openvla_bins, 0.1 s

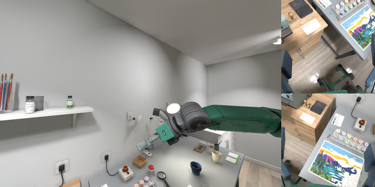R 28 206 401, -68 60 41, 56 8 82, 116. L -386 315 209, 19 67 71, 92 -37 10, 116. Base. Head -29 -1. Camera 785, 0 -100 2

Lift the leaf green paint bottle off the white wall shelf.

127 127 128 128 128 128 255 128 127 128 128 128 128 255 128 128 128 128 128
